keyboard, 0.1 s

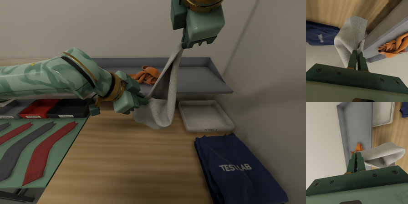R 89 53 312, 12 66 74, 17 72 -67, 4. L -31 229 281, 53 69 49, -32 -38 87, 6. Base. Head 0 40. Camera 639, 0 64 76, 100 0 0

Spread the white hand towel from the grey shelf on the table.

R> x2 L> x3
